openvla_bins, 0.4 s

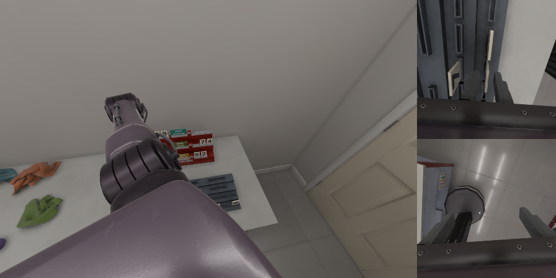R 465 387 175, 0 69 73, 55 61 -58, 110. L -172 379 712, 1 69 73, 18 71 -68, 24. Base. Head 57 46. Camera 838, 0 -69 -73

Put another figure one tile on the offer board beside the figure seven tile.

128 128 128 128 128 128 255 128 128 128 128 128 128 0 128 128 128 128 128
